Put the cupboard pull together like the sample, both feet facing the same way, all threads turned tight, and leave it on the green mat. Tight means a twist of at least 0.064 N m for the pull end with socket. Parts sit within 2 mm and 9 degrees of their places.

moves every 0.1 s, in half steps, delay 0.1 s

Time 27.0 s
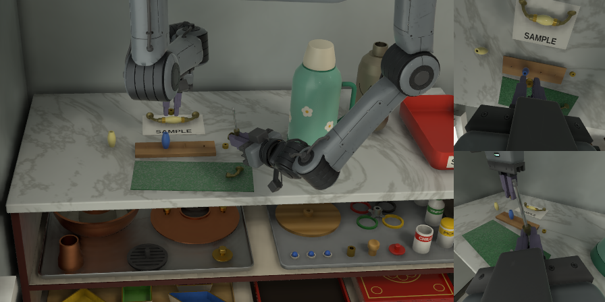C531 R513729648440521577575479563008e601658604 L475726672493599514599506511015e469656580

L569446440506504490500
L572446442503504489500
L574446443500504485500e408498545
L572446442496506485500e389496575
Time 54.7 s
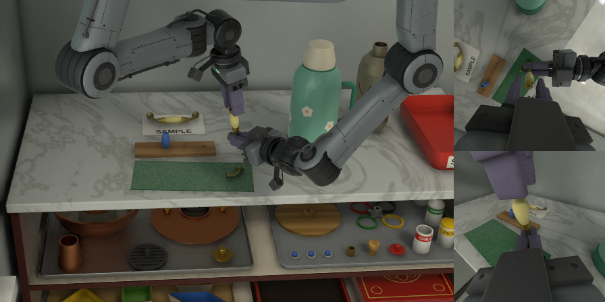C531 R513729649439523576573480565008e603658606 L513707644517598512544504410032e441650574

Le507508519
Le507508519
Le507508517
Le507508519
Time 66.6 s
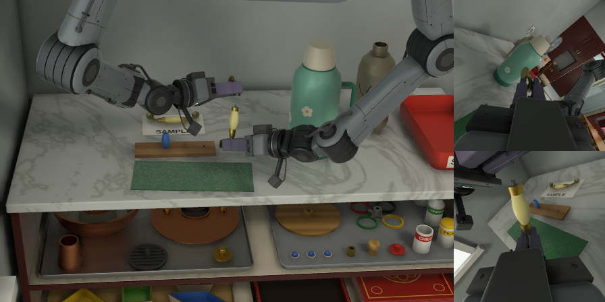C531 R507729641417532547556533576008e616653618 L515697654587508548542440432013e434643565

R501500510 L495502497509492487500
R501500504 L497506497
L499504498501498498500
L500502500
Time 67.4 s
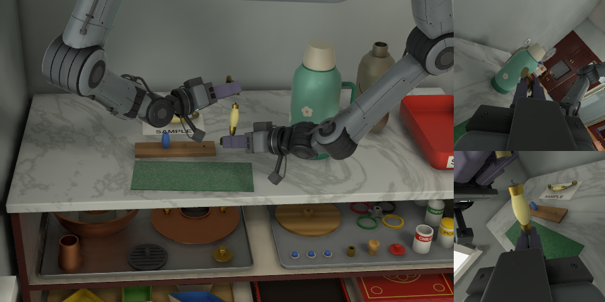C531 R508730644417532547556533576008e616653619 L514698654585497553541441431013e436644565

L498518494504498501500
L500516494
L499512496502500499500
L499510498
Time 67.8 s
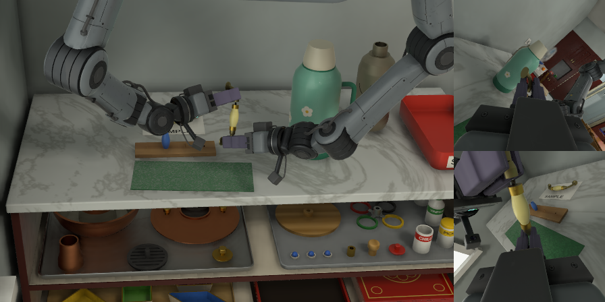C531 R508730644417532547556533576008e616653619 L514702653584496553542442430013e437645566

L499508498
L499506498
hold
L499504498
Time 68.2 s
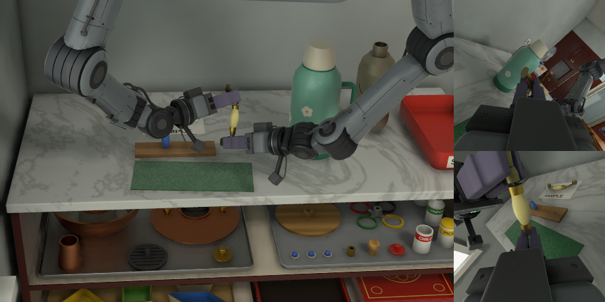C531 R508730644418532547556533576008e616653619 L514703652584495553541443429013e437646568

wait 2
R498496501501494504500 L499502498500504500500
R498496501502488506500 L501502498499510496500
R498496501502482506500 L502502499498518494500
R498496499502478508500 L502502499496522493500
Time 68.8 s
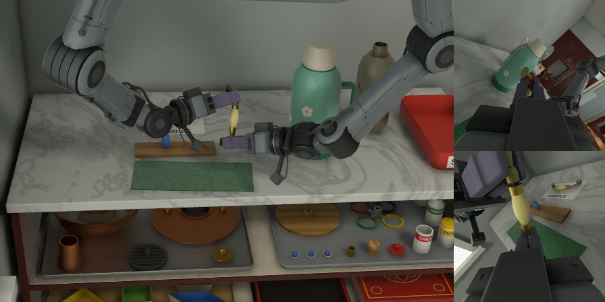C531 R508730643414530542550534579008e616652621 L514703652587494549537442427013e436646570

R498496499503476510500 L500502500496522493500
R499496496503476510500 L501502498498524492500
R499496498503476510500 L501502498498524492500
R498496499503476510500 L499502498498524492500
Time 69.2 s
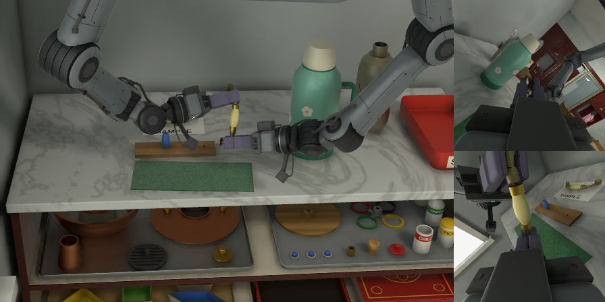C531 R507729643406524526533536587008e617651626 L514702652594489534520439423013e431648581

R497496497503476510500 L501502498498524492500
R499498498503476510500 L501502498498522494500
R499498498 L500498500499514496500
L498496501
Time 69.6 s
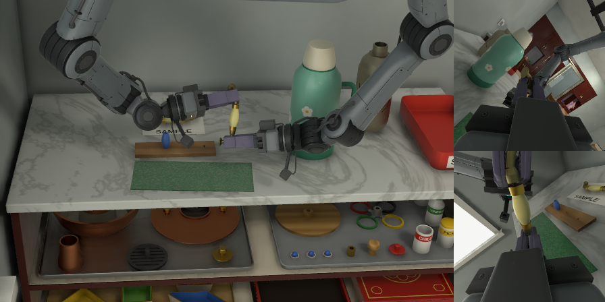C531 R507729642402516509515535592008e615650631 L514702653597484519505438422013e428650595

L499496498
hold
hold
hold
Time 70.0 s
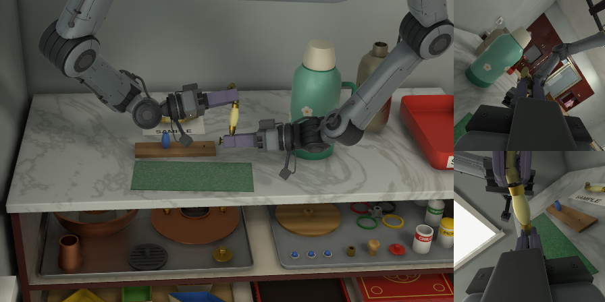C531 R507728642402516509514536592008e614649632 L514702652597484517504437422013e428650597

L500498500500500500516
hold
hold
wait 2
R500502500500498500500
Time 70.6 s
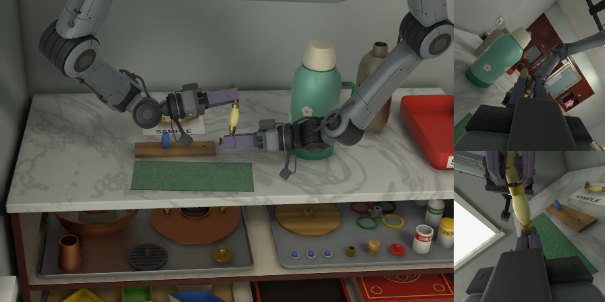C531 R507729642402517509515536592008e614649632 L514701652597484517504437422028e428650597

R500500500 L496502499
R500500500500500500500 L470506496
L446508491501500502500
L446502490503502512500
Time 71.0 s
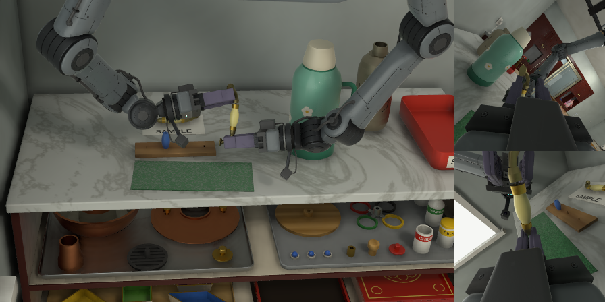C531 R507729642402517508514536592008e614649632 L510702652597484517504437422029e426649597

R500498500502502501500 L462492487506504523540
R501498504506506500500e495504495 L484484488508504531540
R502500506513514501500 L502480491509502535540
R501498510521520501500 L507478496509498535540e482472439
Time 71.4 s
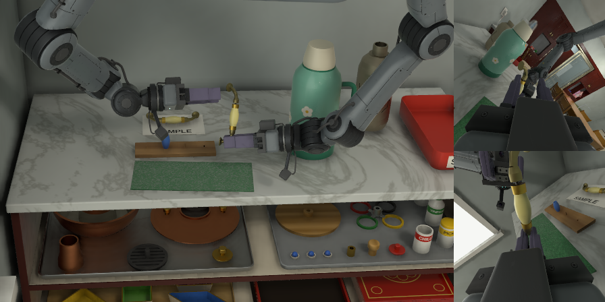C531 R507729643402516512517533593008e614650632 L503700649599502515513443419042e418643590

R503498512524526498500 L507478494507496535534e485472442
R504498514524528496500 L505478497505494536500
R502498514521530494500 L504478499505492536500
R502500514521530492500 L504482499503490536500
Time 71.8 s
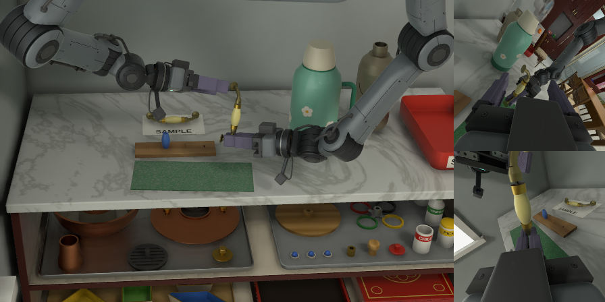C531 R508728645407514534536516592008e612653624 L505695649594528519530453417083e414636578

R503500512518530491500 L503484497501488535500
R506500513517532487500 L503486497498486533500
R506500513515532486500 L501488498497484534500
R506500513512532484500 L501490498494482533500
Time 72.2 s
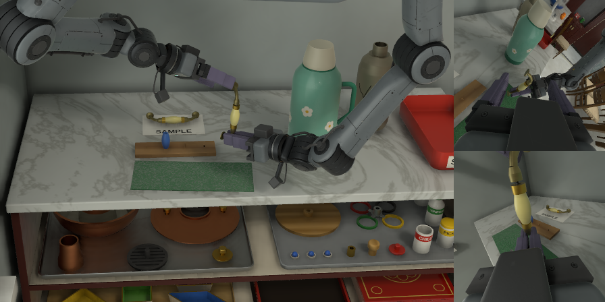C531 R508728648419515556557500582008e608656614 L505692648581552527549464421083e412631570

R507500511512530482500e469510469 L501492498492480531500
R506500509510526483500 L501494498489480530500
R506500509506524484500 L501496496487480528500
R504500507503520487500 L501498496484478527500
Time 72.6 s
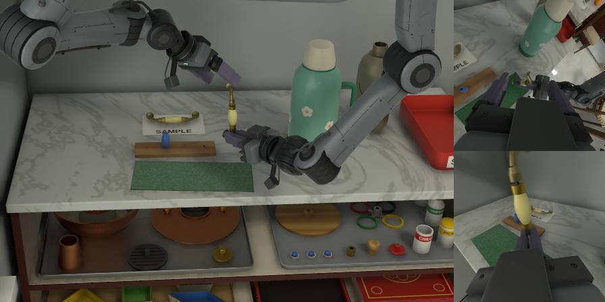C531 R510729651435519574572485568008e602658607 L506690647562571533568473432083e416630564

R503500503502514491500 L501500496484478527500
L501500496482478525500
R502500501501502498500 L500502494481478522500
L500502494482480517500e552536509
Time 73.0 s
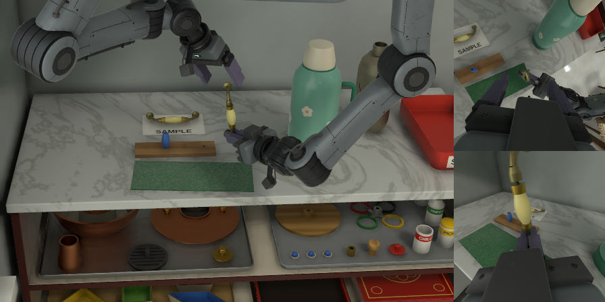C531 R510729651443522579577480561008e599659603 L506690646541586532583479449083e424636563

L500504494483484515500
L501504498485486512500e620548491
L502502499488488509500e676538468
L503504495487490507500e690514460
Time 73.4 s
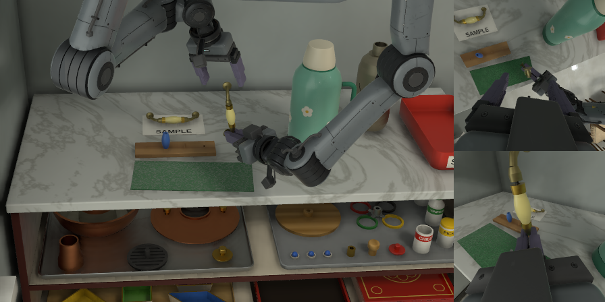C531 R510729651443522579577480561008e599659603 L506690646528592525591483462083e441645563

L500508492487492507500e657492469
L500506494489492507500e609486482
L500506494489492507500e570488490
L503516497487492507500e520500505
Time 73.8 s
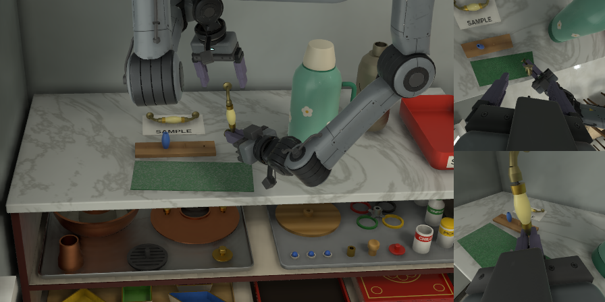C531 R510729651443522579577480561008e599659603 L506691644522596519594484469083e474645556

L508536500485490506500e477516523
L509546502489492505500e447526535
R498500501 L507544502
L503530503495472497500
